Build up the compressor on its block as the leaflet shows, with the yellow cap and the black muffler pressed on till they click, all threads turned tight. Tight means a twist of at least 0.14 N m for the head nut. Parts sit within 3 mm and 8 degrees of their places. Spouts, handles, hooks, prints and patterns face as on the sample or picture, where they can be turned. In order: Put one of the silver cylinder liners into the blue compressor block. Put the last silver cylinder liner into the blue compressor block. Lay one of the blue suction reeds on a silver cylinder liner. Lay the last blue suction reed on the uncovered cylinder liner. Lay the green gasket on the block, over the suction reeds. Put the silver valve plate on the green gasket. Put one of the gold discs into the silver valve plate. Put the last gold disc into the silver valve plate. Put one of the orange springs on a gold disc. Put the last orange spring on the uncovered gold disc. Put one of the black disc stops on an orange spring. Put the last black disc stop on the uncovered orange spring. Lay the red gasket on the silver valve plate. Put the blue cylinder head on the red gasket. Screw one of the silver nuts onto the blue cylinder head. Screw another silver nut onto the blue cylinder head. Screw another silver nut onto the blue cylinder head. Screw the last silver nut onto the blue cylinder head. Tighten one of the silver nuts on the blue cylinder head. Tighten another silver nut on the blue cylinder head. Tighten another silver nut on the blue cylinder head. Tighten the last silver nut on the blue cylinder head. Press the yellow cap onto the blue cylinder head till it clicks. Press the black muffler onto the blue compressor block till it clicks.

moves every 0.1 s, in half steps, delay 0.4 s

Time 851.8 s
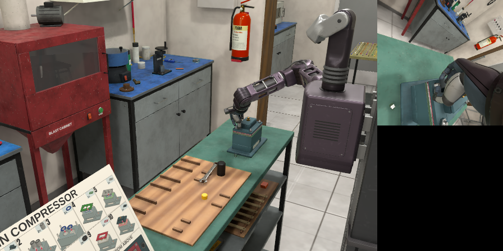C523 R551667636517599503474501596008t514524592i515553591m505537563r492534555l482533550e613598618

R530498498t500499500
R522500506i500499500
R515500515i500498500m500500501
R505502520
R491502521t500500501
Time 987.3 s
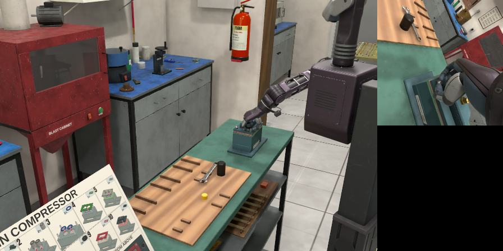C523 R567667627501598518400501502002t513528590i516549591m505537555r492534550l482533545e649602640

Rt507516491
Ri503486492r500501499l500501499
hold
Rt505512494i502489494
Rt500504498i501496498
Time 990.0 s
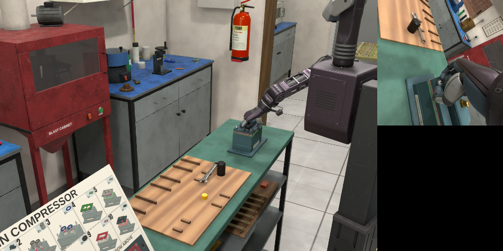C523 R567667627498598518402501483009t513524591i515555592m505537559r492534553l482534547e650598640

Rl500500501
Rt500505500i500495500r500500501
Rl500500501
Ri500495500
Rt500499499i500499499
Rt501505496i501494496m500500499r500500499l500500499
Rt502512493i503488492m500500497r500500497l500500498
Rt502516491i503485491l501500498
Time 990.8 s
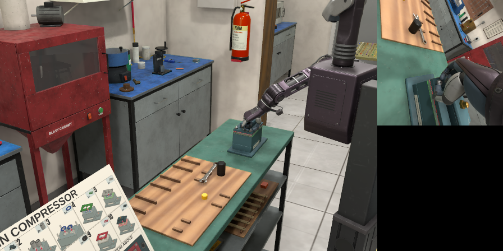C523 R567667627498598518402501483004t514527591i515551592m505537562r492534555l482533550e649598640

R500500496502510500500m500500497l501500498
R500500496502522500500t502518491i502484491m500500497r500500498l501501498
R500500498500528500500t503518490r500500498
R500500498500528500500m500500497r499500498l500500498
R500502498500530500500r499500498l500500498e494512498
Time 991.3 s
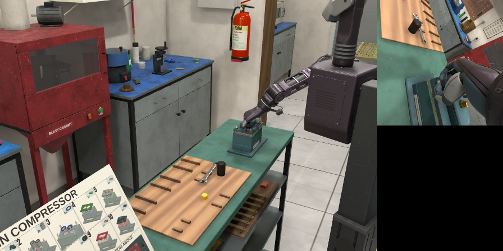C523 R567667627498598518401501483003t515527590i516549591m505537559r492534553l482533548e649598640

R500502498500530500500
R500502498500528500500t505517490i503486491m500500498r500501498l500500498
R500502500500528500500t505516490r500501498
Rt506516491i503486492m500501498l500501499
R502502500500508500500i503487492r500501498l500501499
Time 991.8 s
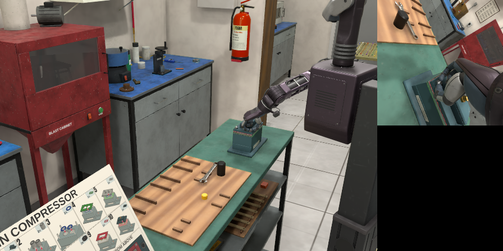C523 R567667627502598518400501510002t512528590i516549591m505537555r491534550l482534545e648602640

hold
hold
R500500498500500500500
hold
hold
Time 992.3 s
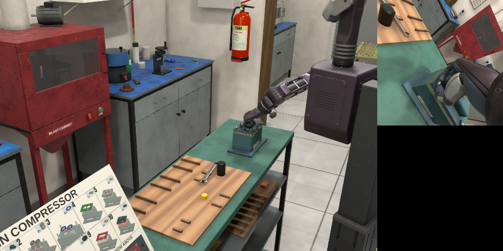C523 R567667627504598518402500522003t511528591i515549591m505538553r492535547l482535543e647604639

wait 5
Rt507515491i502488493r500501500
Rt504507496i501494497
R500500496t499500500i499500500r500499500
R498500494t498497500i497502500r500499500
Rt499495500i499504500
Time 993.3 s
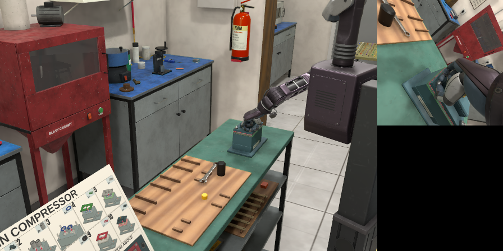C523 R567667627504598518402500522003t512528591i516549591m505538553r492536547l482535543e647604640

Rt500495500
Rt501498500i500504500m500500501r500500501l500500501
Rt502500500m500499505r500498502l501498502
Rt502501500m500498506r500499505l500499504
Rt502500500m500499506l500499503
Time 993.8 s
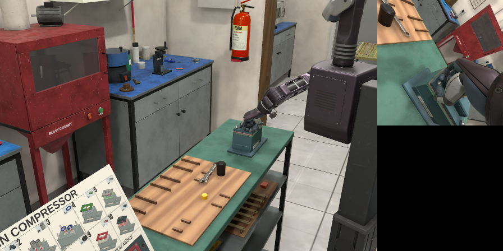C523 R567667627504598518402500522008t511524590i515552591m505538553r492535547l482535543e647604639

Rt502500500m500500505r500500503
Rr500500502l500500501
Rr500500502l500500501
Rm500500501
R500500498500494500500r500500502l501500501
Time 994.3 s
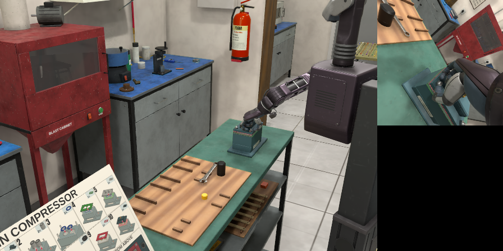C523 R567667627504598518402500522009t514524590i515554591m505536560r492534552l482533547e647604639

R500500498500474498500l501500501
R502502500500452498500l500500501
R502502500500442500500l500500502
R500500500500444500500
R498498498500466500500i499500500
R498498498
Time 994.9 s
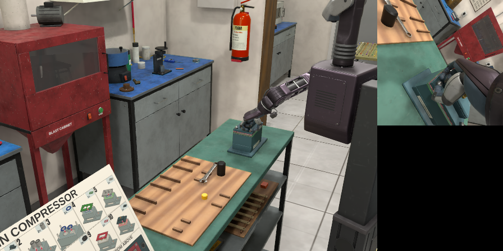C523 R567667627503598518401501511009t514524590i515554591m505536562r492534555l482533548e649602640

R500500496500498500500
hold
hold
hold
Rt500505500i500495500
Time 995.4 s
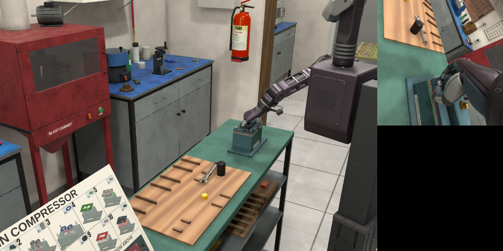C523 R567668627497598518402501480009t514524590i515554591m505536562r492534555l482533550e649597640

hold
R500498498i501495500
Rt500499500i500500499
Rt501505496i502494496m500500499r500500499l500500499
Rt502512493i503488492m500500497r500500497l500500498
R500500498500502500500t502516491i503485491l501500498
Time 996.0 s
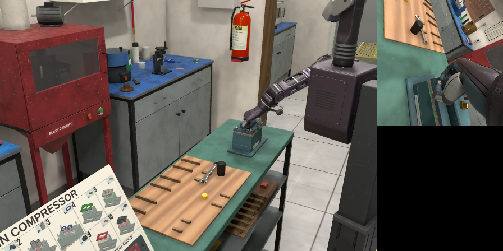C523 R567667627497598518402501480004t514527591i515551592m505536562r492534555l482533550e649597640

R500500496500512500500m500500497l501500498
R500500496502524500500t502518490i498485491m500500497r500500498l501501498
R498500500502530500500r500500498l500500498
R500500500500532500500m500500497r500500498l500500498
R500500500500530500500r500500498l500500498e496512498
R500500500500532500500
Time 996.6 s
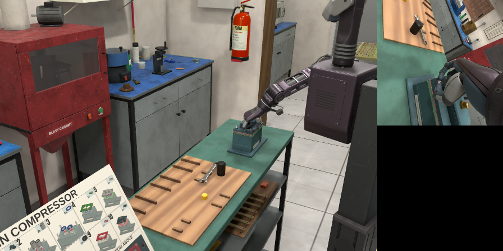C523 R567667626498598518401501485003t513527590i516549590m505536559r492534552l483533548e650599640

R500500498500532500500t505518489m500500498r500500498l500500498
R500500498500528502500
R500502500500518500500
Rm500501499r500501499l500501499
hold
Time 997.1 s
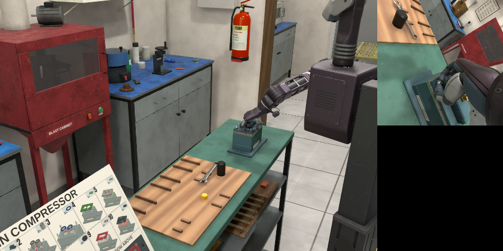C523 R567667627503598518401501512002t513528590i516549590m505536555r492534549l482534545e648603640

hold
Rt505513493i501489495
Rt501504498i500497498
Rt500499500i500501500
Rt500496500i500503500
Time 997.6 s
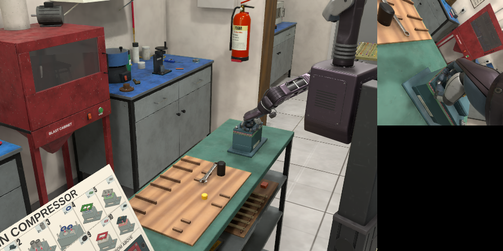C523 R567667627505598517403501523003t512528590i516549591m505537553r492534548l482534543e647604639

Ri500504500
R500500496t500496500
Ri500502500m500499502r500500502l500500501
hold
Rt501500500m500499504r500499503l500499503
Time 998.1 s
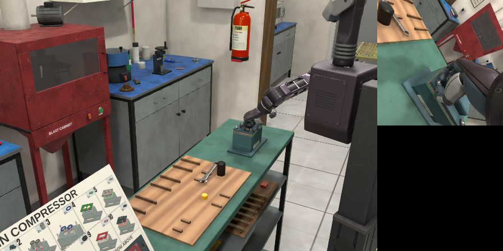C523 R567668627505598517403501523007t512525590i515552591m505537553r492535548l482534543e647604639

Rt502501500i500501500m500500505r500499504
Ri499501501m500500505
Rm500500504r499500503l500500501
Rl500500501
Rl500500501
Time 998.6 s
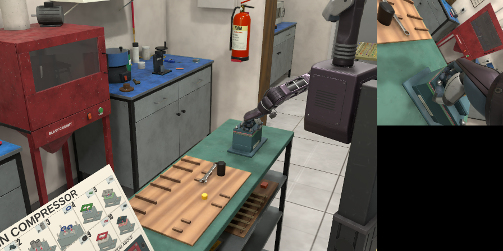C523 R567667627505598517403501523009t513523590i515554591m505536557r492534551l482534546e647604639

R500490498500498500500r500500501l500500501
R500476498500496500500l500500501
R500472498500492500500l500500501
R498480498502486500500m500500501r500500501l500500501
R500492498502482500500l501500501
R500496498500482500500
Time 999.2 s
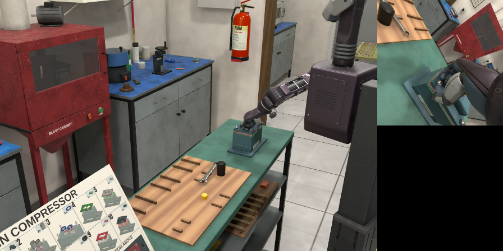C523 R567666627505598517402501522008t514524590i515555592m505536561r491533554l482533547e648603640

R500496498500482500500l501500501
R498496498500482500500
R498498498500480500500
R500498498500480500500l500499501e504484502
R500496496500478500500
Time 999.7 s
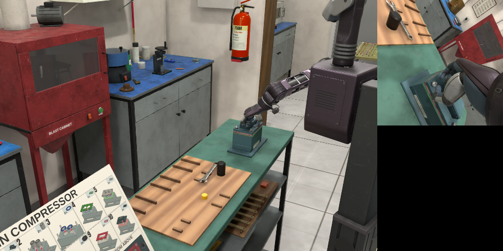C523 R567663627503598518400501509008t514524590i515555592m505536562r491533555l482533549e650600640

R500496498500476500500
R500496498500470500500
R500498496500466500500
R500496496500466500500
R500496496500466498500
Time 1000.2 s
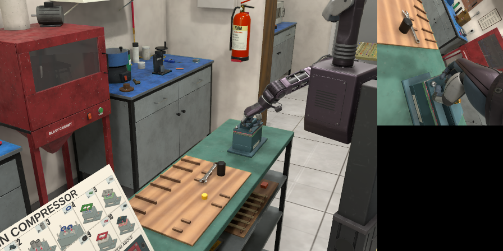C523 R567662627499598519400501491008t514524590i515555592m505536562r492533555l482533550e651597640

R498496498500466500500
R498496498500464500500e488472503
R498496498500466500500
R500496498500468500500
R500498496500474500500
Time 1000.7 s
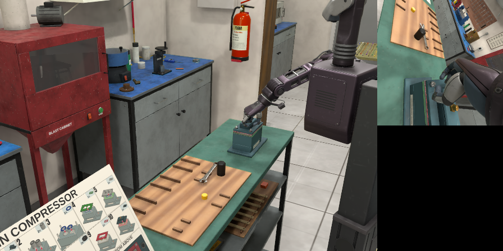C523 R567662627494598517407501463008t514524590i515555592m505536562r491533555l482532550e650591641

R500498496500482500500
R500498496500490500500
hold
R500500498500498500500
hold
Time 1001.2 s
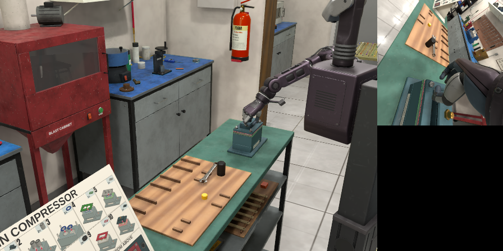C523 R566661627490598515420501440008t514524590i515555592m505536562r491533555l482532550e648590641

hold
hold
hold
hold
hold
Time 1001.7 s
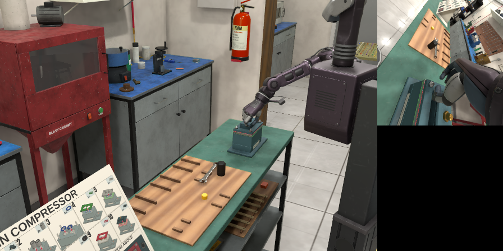C523 R566661627489598515422501438008t514524590i515555592m505536562r491533555l482532550e648590641

hold
R500500498500492500500
R500504498500484500500
R500506498502474498500
R500508496502470498500
R500508496500466500500
R500510496498466500500
R500512498500470500500
R500514498500478500500e484508499
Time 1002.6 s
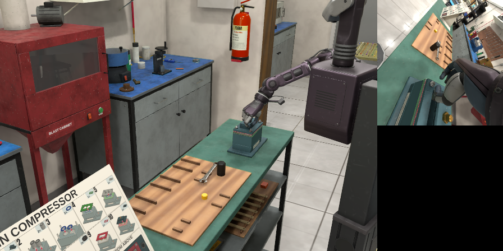C523 R566662627488598514430502428008t514524590i515555592m505536562r491533555l482532550e646593641

R500518498502486500500
R500520496
R500514496500498500500
hold
hold
